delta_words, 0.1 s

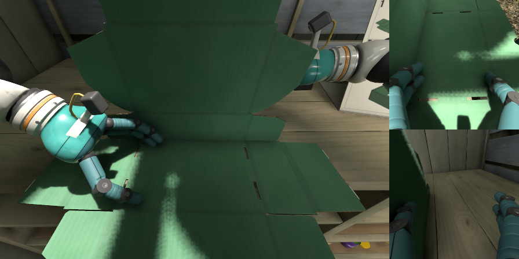R 101 131 326, -96 17 23, 23 -2 97, 126, tips 0 -74 146, 12 74 147, -12 74 147. L -91 240 172, 71 70 -1, -8 7 -99, 101, tips 0 60 146, 12 -58 147, -12 -59 146. Base. Head 0 42. Camera 1041, 0 67 74, 100 0 0

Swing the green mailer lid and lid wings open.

R right 3 down 4 away 19 cw 2 tipleft 1t500498499i500500500m500500500 L left 1 down 7 ccw 1 tipleft 1 close 4t500497501i500500499m500502501 B500500500
